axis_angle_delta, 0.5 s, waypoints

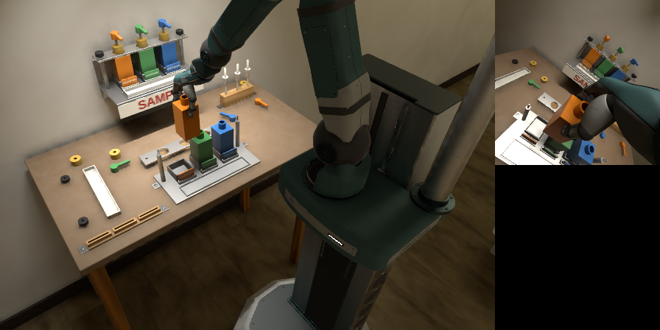R 162 -474 1096, 12 0 -99, 0 -100 0, 47, tips 15 13 125, 22 75 125, 4 76 125. Base. Camera 596 360 1720, -46 -57 -67, -79 62 2

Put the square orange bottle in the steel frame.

position: -0.1 0.0 0.0; rotation: 0.26 0.29 0.92 0.4; gripper: 3.3; thumb: 0.4 4.1 -1.2; index: -0.1 -2.8 -0.8; middle: 0.0 -1.5 -0.4
base: 4.5 0.0 0.0
